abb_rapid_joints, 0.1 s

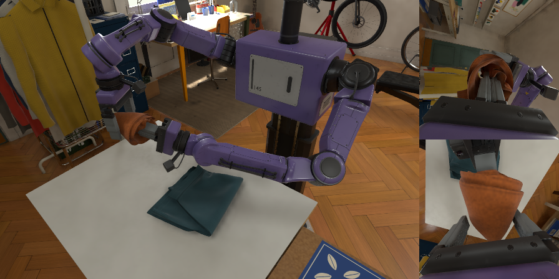R joints 125 28 57 66 -21 -110 125, 602 -218 1154, 0 0 -100, 86 50 0, 94. L joints 53 11 118 85 39 -6 108, 590 -174 1160, 46 -84 30, -9 29 95, 4. Torso joints 791. Base. Camera 904 400 1567, -58 -54 -60, -65 76 -5
T_ROB_R: MoveAbsJ [124.8,28.2,57.4,66.4,-21.3,-109.7,124.7], vmax, fine, tool0;
T_ROB_R: g_MoveTo 94.0;
T_ROB_L: MoveAbsJ [52.7,10.7,118.3,84.7,38.8,-5.5,108.3], vmax, fine, tool0;
T_ROB_L: g_MoveTo 3.9;
Set_torso [790.7];
Set_base [0.0,0.0,0.0];

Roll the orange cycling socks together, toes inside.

T_ROB_L: MoveAbsJ [51.6,10.2,119.9,85.6,32.5,-2.5,100.3], vmax, fine, tool0;
T_ROB_L: g_MoveTo 1.2;
